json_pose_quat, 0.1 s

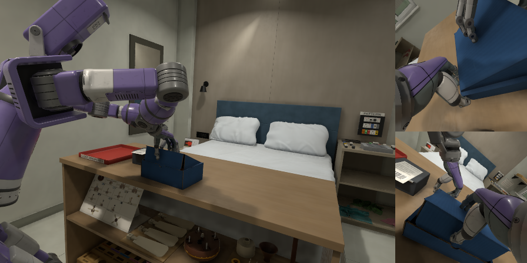R 521 -94 924, 17 4 -98, 96 20 17, 73, tips 14 2 124, 21 88 125, 4 90 125, -12 84 121. L 620 5 866, -5 11 -99, -44 89 12, 44, tips 15 -13 125, 20 -75 126, 4 -69 126, -13 -70 122. Base. Camera -109 -898 1192, 72 68 -15, 69 -72 6
{"right": {"position": [0.521, -0.094, 0.924], "rotation": [0.054, 0.630, 0.772, 0.068], "gripper": 0.073, "thumb": [0.014, 0.002, 0.124], "index": [0.021, 0.088, 0.125], "middle": [0.004, 0.090, 0.125], "ring": [-0.012, 0.084, 0.121]}, "left": {"position": [0.620, 0.005, 0.866], "rotation": [0.012, 0.229, -0.971, -0.059], "gripper": 0.044, "thumb": [0.015, -0.013, 0.125], "index": [0.020, -0.075, 0.126], "middle": [0.004, -0.069, 0.126], "ring": [-0.013, -0.070, 0.122]}, "base": [0.000, 0.000, 0.000]}

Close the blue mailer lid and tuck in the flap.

{"right": {"position": [0.510, -0.097, 0.911], "rotation": [0.039, 0.634, 0.771, 0.047], "gripper": 0.054, "thumb": [0.015, 0.011, 0.125], "index": [0.021, 0.083, 0.125], "middle": [0.004, 0.086, 0.126]}, "left": {"position": [0.620, 0.005, 0.875], "rotation": [0.012, 0.227, -0.972, -0.059], "gripper": 0.027, "thumb": [0.016, -0.030, 0.122], "index": [0.020, -0.067, 0.124], "middle": [0.004, -0.065, 0.124], "ring": [-0.013, -0.067, 0.122]}}
